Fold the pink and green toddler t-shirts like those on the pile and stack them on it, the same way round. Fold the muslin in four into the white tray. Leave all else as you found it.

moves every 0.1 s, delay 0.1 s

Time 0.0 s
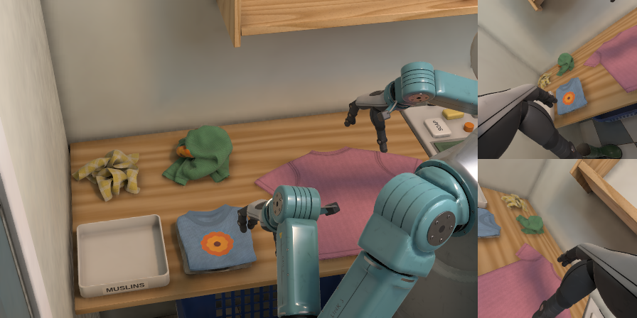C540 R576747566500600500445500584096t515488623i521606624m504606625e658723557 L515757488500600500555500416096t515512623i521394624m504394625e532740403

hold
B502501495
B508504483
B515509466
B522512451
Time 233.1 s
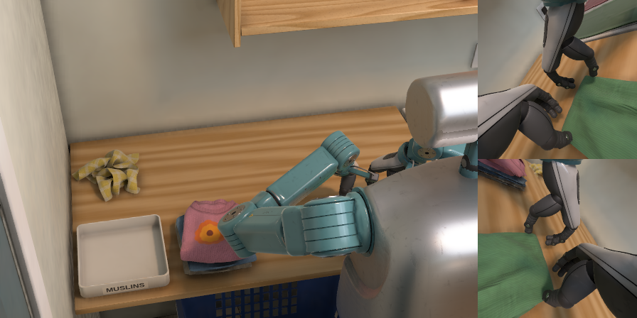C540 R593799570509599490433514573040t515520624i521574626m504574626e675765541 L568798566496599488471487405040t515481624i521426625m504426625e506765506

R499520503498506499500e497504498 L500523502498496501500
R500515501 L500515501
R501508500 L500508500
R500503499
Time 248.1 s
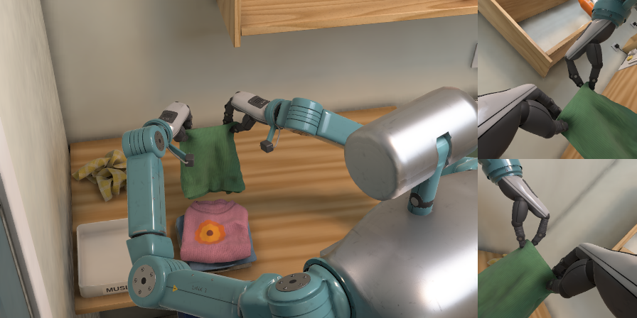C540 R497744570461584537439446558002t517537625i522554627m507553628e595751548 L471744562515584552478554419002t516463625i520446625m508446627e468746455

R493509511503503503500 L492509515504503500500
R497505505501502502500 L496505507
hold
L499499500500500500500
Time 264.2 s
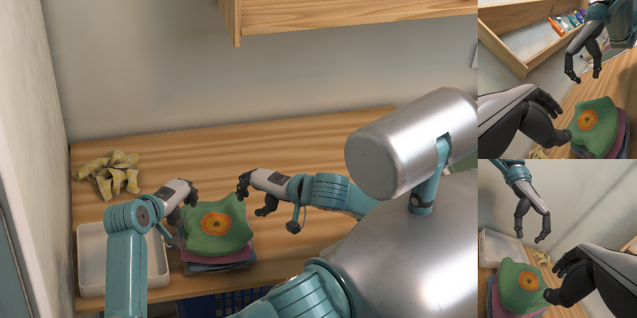C540 R509760521466590528431456558035t515522624i521572625m504572625e590772527 L474760514519590539460544419036t515478624i521428625m504428625e462756412

R498503503497503497500t500483500i500517500m500517500 L502502503496497501500t500517500i500484500m500484500
R497504503496503496500 L502504504495497502500m500489500
R496505503496503496500m500506500 L502506505494497502500
R496507504496504496500 L502507506494496502500
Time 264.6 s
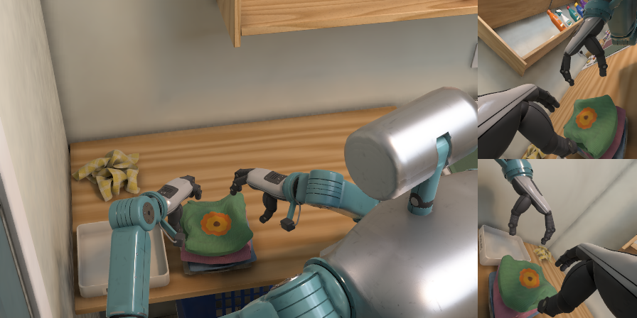C540 R508762522471592525432462562074t515503624i521592626m504592625e588771525 L475762515516592535463538415074t515497624i521409626m504409625e461755414

R496508504495504496500 L502508505494496502500
R497509504495504495500e494496499 L503509505494496503500
R497510504495504495500e495494503 L503510506494496503500
R496510504496504496500e495494504 L502510506495496502500
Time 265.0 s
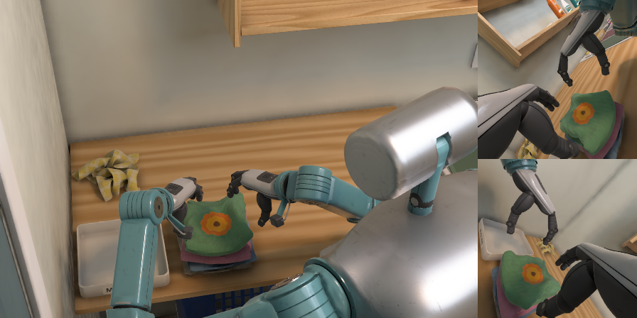C540 R507765523479596520433471568078t515501624i521593626m504593625e586770524 L476765517511596527467529410078t515500624i521407626m504407625e461754418

R496511505496504496500e496495503 L502511506495496502500
R496511505495504495500e496494503 L502511505494496503500
R496511505495504495500e497494503 L502511506494496503500
R496514505495502496500e498494506 L502514506493498502500
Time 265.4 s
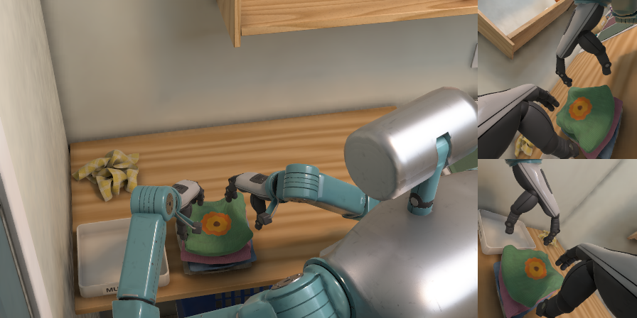C540 R506770525487598515436480574078t515500624i521593626m504593625e584768526 L477770519506598520471520406078t515500624i521407626m504407625e461755422

R496516505495501496500e500493509 L502516506493499502500
R496517506494501496500e501493509 L501518507493499502500
R496518506494501496500e501496505 L501518507493499502500
R497518508496501497500 L500517508495499502500
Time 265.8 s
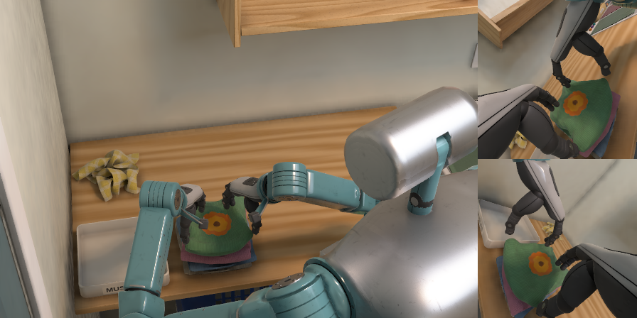C540 R504777527494600508437490577078t515500624i521593626m504593625e583765529 L477777522503600509473510404078t515500624i521407626m504407625e462755428

R498517510498501498500 L499517510
R498517510499500499500 L498517510499500500500
R498517509 L498517509499500500500
R499516506499500500500 L499516506
